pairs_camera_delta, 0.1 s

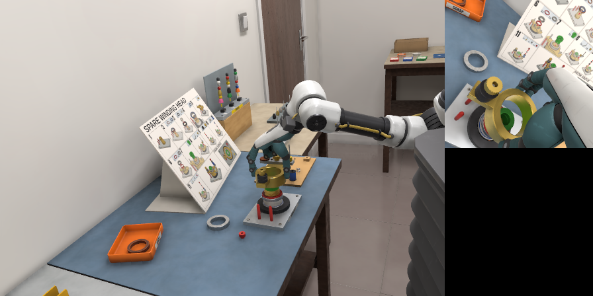R 127 64 1011, 12 92 37, -89 -7 46, 72, tips 15 4 125, 24 91 126, 6 91 125, -10 43 56, -22 42 51. Base. Camera 567, -13 -92 -37

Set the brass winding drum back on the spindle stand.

position x=+0 y=+3 z=+1 rotation rx=+1.5 ry=+0.9 rz=+0.0 grip=-15 thumb thumb_x=+3 thumb_y=+46 thumb_z=-10 index index_x=-2 index_y=-24 index_z=-1 middle middle_x=+0 middle_y=-25 middle_z=-5 ring ring_x=+0 ring_y=+0 ring_z=+0 little little_x=+1 little_y=-1 little_z=+1
